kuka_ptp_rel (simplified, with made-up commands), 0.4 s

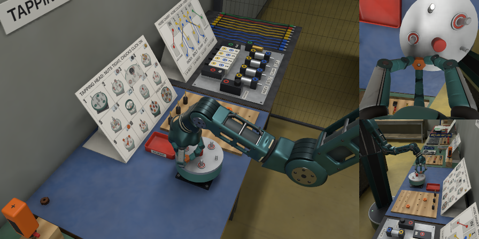R joints -41 20 87 -11 -67 -164, 453 298 97, 0 0 -100, -90 -44 0, 24, tips 0 -21 150, 18 10 151, -17 10 151. Torso joints 827. Base. Camera -139 527 846, 69 -25 -68, -34 -94 -1

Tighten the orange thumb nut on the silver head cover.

PTP_REL {A1 -5.24, A2 6.08, A3 -9.98, A4 -24.56, A5 -16.56, A6 46.43}
GRIP(9.1)
SET_middle({middle_x -0.5, middle_y 0.1, middle_z 1.0})
